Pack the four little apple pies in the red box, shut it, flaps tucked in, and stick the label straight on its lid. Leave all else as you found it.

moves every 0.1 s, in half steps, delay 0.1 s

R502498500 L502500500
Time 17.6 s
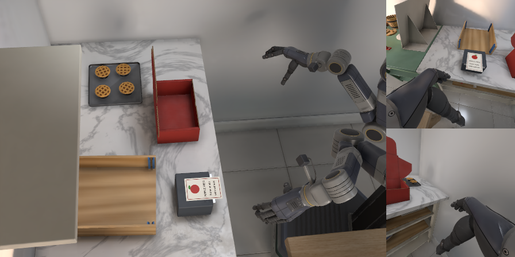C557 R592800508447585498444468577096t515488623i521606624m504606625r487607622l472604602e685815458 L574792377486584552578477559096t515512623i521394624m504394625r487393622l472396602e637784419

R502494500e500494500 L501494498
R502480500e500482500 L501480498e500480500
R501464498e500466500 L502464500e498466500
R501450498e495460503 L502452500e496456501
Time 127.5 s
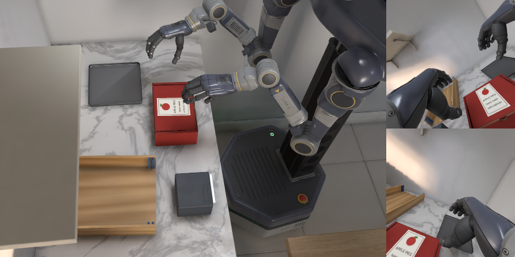C557 R489773493470585456407463493071t514504625i521589625m504589625r488589622l472592608e578799528 L518772452451587495586550508070t515496624i521411626m504411625r487411622l472409609e611800434

hold
hold
hold
hold
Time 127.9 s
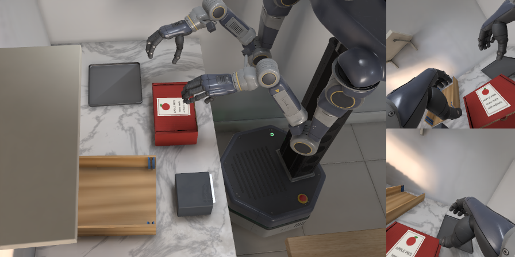C557 R489773493470585456407463493071t514504625i521589625m504589625r488589622l472592608e578799528 L517772452451587495586550508070t515496624i521411626m504411625r487411622l472409609e611799434

hold
hold
hold
hold
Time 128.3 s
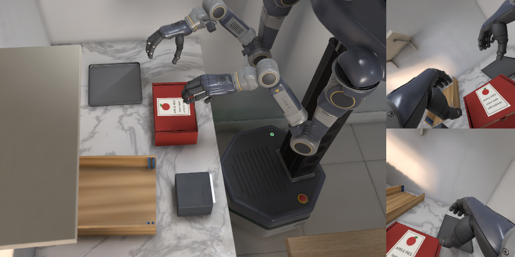C557 R489773493470585456407463493071t514504625i521589625m504589625r488589622l472592608e578799528 L517772452451587495586550508070t515496624i521411626m504411625r487411622l472409609e611799434

done
